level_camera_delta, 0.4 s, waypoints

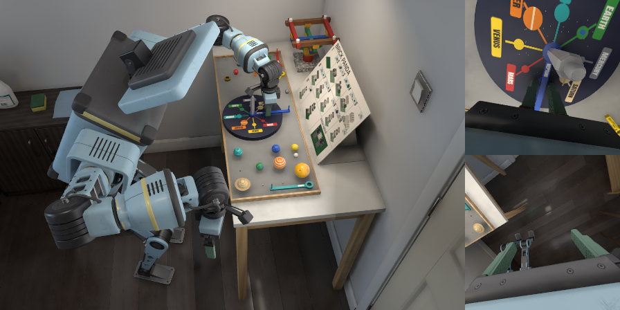R -67 978 539, 0 100 0, -18 0 -98, 110. L 115 1253 1262, -1 100 0, -10 0 99, 21. Base. Camera 1299, -2 77 63, 100 3 0

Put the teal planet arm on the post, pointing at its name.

R500500500 L517462426500500500500 B500500500
